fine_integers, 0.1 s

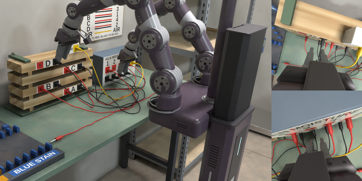R 541 -149 87, 35 -2 -94, -8 -100 0, 24. L 532 289 249, 37 3 -93, 9 -100 0, 24. Base. Camera -514 1204 651, 53 -76 -37, -80 -60 7
54062,-14936,8676,30782,-1246,5593,2368,53240,28854,24930,-30640,-1424,-5956,2368,0,0,0

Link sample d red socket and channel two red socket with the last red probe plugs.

51681,-16092,11039,30421,-3763,4840,2368,50036,31917,25054,-30090,-4048,-5841,2368,-13,-1,-2
